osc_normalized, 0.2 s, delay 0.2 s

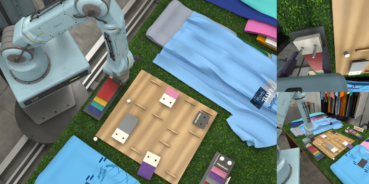R 288 299 798, 1 0 -100, 88 47 1, 67. Base. Camera 849 3 2179, -32 22 -92, 52 85 2

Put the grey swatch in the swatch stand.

[0.009, 0.010, 0.087, 0.000, 0.000, 0.000, -1.00, 0.000, 0.000, 0.000]
